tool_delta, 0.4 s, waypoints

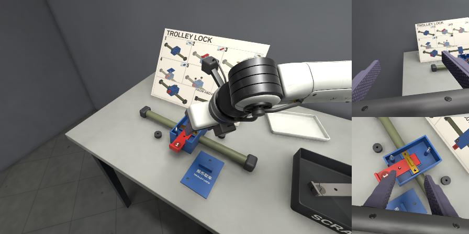R 67 341 317, -16 86 49, 95 0 31, 59. L -430 195 253, 54 7 84, 84 -3 -54, 128. Base. Camera 1252, 0 68 73, 100 0 0

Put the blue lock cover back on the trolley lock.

R428500494455495580500 L500500500 B500500500
